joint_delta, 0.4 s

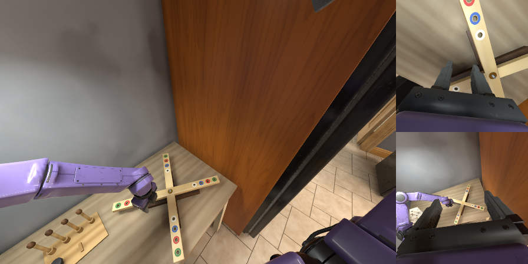R joints -20 124 -84 81 75 130 -22, 343 -275 1607, 67 42 -61, 43 -89 -15, 94. L joints 122 16 39 111 93 55 114, 441 103 946, 6 7 -100, 81 -59 1, 41. Torso joints 837. Base. Camera 131 -27 1564, 74 -24 -63, -31 -95 0

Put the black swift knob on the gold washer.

R500499500501500500500500 L608613358659404463627503 B500500500
